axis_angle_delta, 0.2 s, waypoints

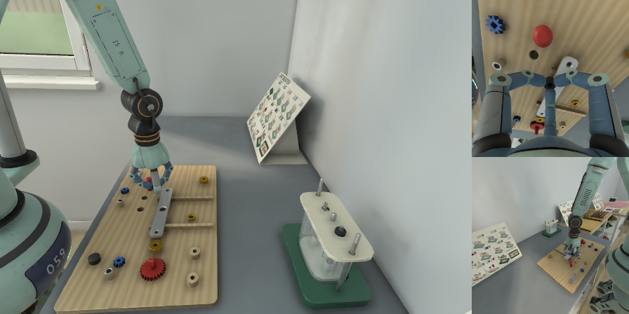R 283 172 57, 1 1 -100, 99 -17 0, 15, tips 0 -16 131, 13 7 132, -14 8 132. Base. Camera 442 -410 492, 9 86 -49, 100 -8 4

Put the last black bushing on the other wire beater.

position: 4.4 -2.0 1.9; rotation: -0.07 0.00 1.00 7.8; gripper: 0.1; thumb: 0.0 0.9 -0.6; index: -1.4 -0.8 -1.1; middle: 1.4 -0.8 -1.0
base: 0.0 0.0 0.0
